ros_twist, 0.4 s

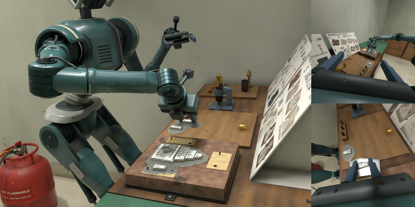R 486 -196 95, 3 68 -73, 100 -5 0, 31. L 338 230 278, 49 -87 -7, -87 -48 -12, 110. Base. Camera 757 -1074 448, -38 87 -31, 93 37 -7

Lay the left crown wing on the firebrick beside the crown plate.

right_twist: {linear: {x: -0.008, y: -0.195, z: 0.002}, angular: {x: 0.01, y: 0.00, z: 0.10}}
right_gripper: {position: 0.000}
left_twist: {linear: {x: 0.000, y: 0.000, z: 0.000}, angular: {x: 0.00, y: 0.00, z: 0.00}}
left_gripper: {position: 0.110}
cmd_vel: {linear: {x: 0.000, y: 0.000}, angular: {z: 0.000}}
